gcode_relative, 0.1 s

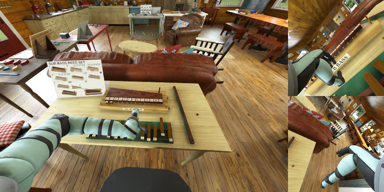R 451 -454 1309, 0 0 -100, 88 -48 0, 81, tips 13 -10 103, 18 89 104, 3 90 105. L 460 73 871, 35 2 -94, -93 -4 -35, 15, tips 14 -19 90, 14 -57 91, 5 -37 62. Base. Camera 103 3 1450, 69 4 -73, 6 -100 0

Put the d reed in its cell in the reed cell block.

T2 G91 G1 X-9.5 Y-21.6 Z-0.7 A0.0 B1.2 C0.3 S14.6
